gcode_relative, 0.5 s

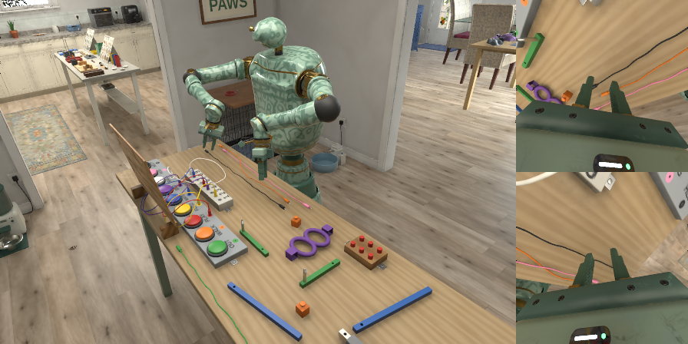R 431 -117 112, 15 -28 -95, 71 -63 30, 31. L 395 290 115, 18 22 -96, -77 -58 -28, 30. Base. Camera 1063 1287 836, -47 -73 -50, -82 57 -6

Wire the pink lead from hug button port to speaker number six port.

T1 G91 G1 X-49.8 Y-34.8 Z-4.3 A-9.8 B12.6 C11.3 S30.3
T2 G91 G1 X-37.0 Y54.7 Z-6.0 A11.6 B11.8 C-10.0 S30.2
